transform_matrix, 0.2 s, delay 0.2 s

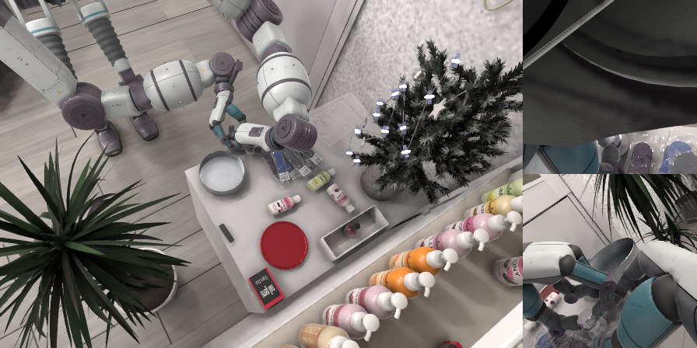R 648 302 18, 90 23 -38, 25 -97 1, 24, tips 22 27 154, 22 89 155, 9 54 93. L 688 309 17, 0 0 -100, 79 61 1, 11, tips 25 -35 133, 27 -78 135, 9 -56 79. Camera 1056 7 932, -28 29 -91, 52 85 11
right matrix: 0.365 0.249 0.897 0.648 0.103 -0.969 0.227 0.302 0.925 0.010 -0.379 0.018; gripper: 0.024; thumb: 0.022 0.027 0.154; index: 0.022 0.089 0.155; middle: 0.009 0.054 0.093
left matrix: -0.612 0.791 0.005 0.688 0.791 0.612 0.004 0.309 0.000 0.006 -1.000 0.017; gripper: 0.011; thumb: 0.025 -0.035 0.133; index: 0.027 -0.078 0.135; middle: 0.009 -0.056 0.079

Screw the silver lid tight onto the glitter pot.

right matrix: 0.367 0.251 0.896 0.651 0.103 -0.968 0.229 0.303 0.924 0.008 -0.381 0.017; middle: 0.008 0.054 0.094
left matrix: -0.614 0.789 0.007 0.688 0.789 0.614 0.003 0.308 -0.002 0.007 -1.000 0.016; gripper: 0.000; thumb: 0.026 -0.045 0.130; index: 0.028 -0.068 0.131
